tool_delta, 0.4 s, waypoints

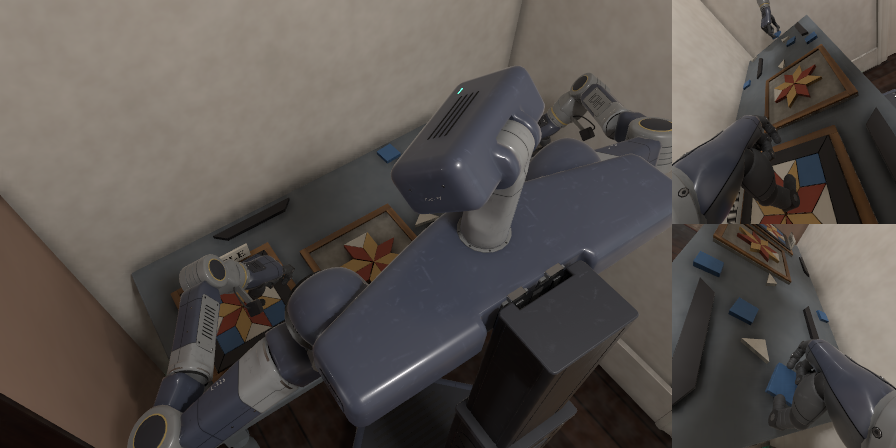R 422 1099 986, 0 100 0, -100 0 -6, 27, tips 16 19 107, 16 76 108, 6 45 63, -10 42 57, -22 42 51. L -219 1046 580, 0 100 0, -69 0 -72, 33, tips 16 -14 108, 16 -80 110, 6 -43 74, -10 -40 66, -22 -39 59. Base. Camera 1133, -6 81 59, 100 8 0

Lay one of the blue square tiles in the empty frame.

R568579488500501488485t500507498i501492498m500500500r500500500l500500501 L500501500500500500501t500500500i500500500m500500499r500500500l500500500 B500500500
